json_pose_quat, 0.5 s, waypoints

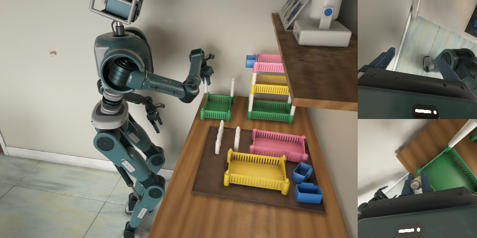R 463 193 932, 32 32 -89, 72 -69 1, 18. L 167 331 560, 35 -11 -93, -17 -98 6, 110. Base. Camera 223 -1310 1554, 4 87 -50, 100 -6 -2
{"right": {"position": [0.463, 0.193, 0.932], "rotation": [0.088, -0.894, -0.382, -0.216], "gripper": 0.018}, "left": {"position": [0.167, 0.331, 0.560], "rotation": [0.043, 0.979, -0.078, 0.183], "gripper": 0.110}, "base": [0.000, 0.000, 0.000]}

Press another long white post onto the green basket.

{"right": {"position": [0.480, 0.210, 0.924], "rotation": [0.092, -0.893, -0.381, -0.220], "gripper": 0.000}}
